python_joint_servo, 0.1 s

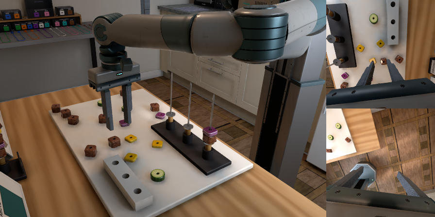R joints -18 128 24 123 -58 72 -130, 450 -369 294, 0 0 -100, -14 -99 0, 128. L joints 89 37 -93 84 -90 86 -21, 684 241 98, -1 0 -100, 93 36 -1, 46. Torso joints 723. Base. Camera 775 934 496, -27 -85 -46, -95 30 1
right.servo_j([-0.320, 2.238, 0.423, 2.146, -1.015, 1.260, -2.268])
right.gripper.move(0.128)
left.servo_j([1.559, 0.641, -1.629, 1.474, -1.565, 1.507, -0.374])
left.gripper.move(0.046)
torso.move(0.723)
base.move(0.000, 0.000, 0.000)

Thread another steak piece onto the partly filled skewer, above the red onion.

right.servo_j([-0.319, 2.237, 0.423, 2.148, -1.015, 1.260, -2.268])
left.servo_j([1.517, 0.596, -1.641, 1.406, -1.601, 1.465, -0.386])
